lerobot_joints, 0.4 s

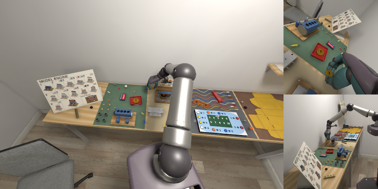R joints 28 70 10 55 30 64 -113, 648 -129 132, 0 0 -100, 28 96 0, 15, tips 15 31 124, 24 62 125, 6 61 125, -10 43 56, -22 42 51. Torso joints 860. Base. Camera 17 133 880, 61 -16 -78, -25 -97 0
{"j1.pos": 27.9, "j2.pos": 69.9, "j3.pos": 10.5, "j4.pos": 54.7, "j5.pos": 30.1, "j6.pos": 64.2, "j7.pos": -113.2, "grip.pos": 16, "thumb_x.pos": 14.7, "thumb_y.pos": 31.1, "thumb_z.pos": 124.3, "index_x.pos": 23.7, "index_y.pos": 62.4, "index_z.pos": 125.3, "middle_x.pos": 5.7, "middle_y.pos": 60.7, "middle_z.pos": 125.2, "ring_x.pos": -10.0, "ring_y.pos": 43.0, "ring_z.pos": 55.9, "little_x.pos": -21.9, "little_y.pos": 41.8, "little_z.pos": 50.7, "t1.pos": 859.7, "forward.pos": 0.0, "left.pos": 0.0, "turn_left.pos": 0.0}

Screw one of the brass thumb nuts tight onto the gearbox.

{"j1.pos": 32.7, "j2.pos": 73.1, "j3.pos": 10.1, "j4.pos": 48.5, "j5.pos": 25.1, "j6.pos": 75.5, "j7.pos": -122.5, "grip.pos": 1, "thumb_x.pos": 16.2, "thumb_y.pos": 47.7, "thumb_z.pos": 119.3, "index_x.pos": 22.1, "index_y.pos": 53.6, "index_z.pos": 122.5, "middle_x.pos": 5.6, "middle_y.pos": 53.0, "middle_z.pos": 122.1, "ring_x.pos": -10.1, "ring_y.pos": 43.3, "ring_z.pos": 55.7, "little_x.pos": -21.5, "little_y.pos": 41.8, "little_z.pos": 50.7, "t1.pos": 859.7, "forward.pos": 0.0, "left.pos": 0.0, "turn_left.pos": 0.0}
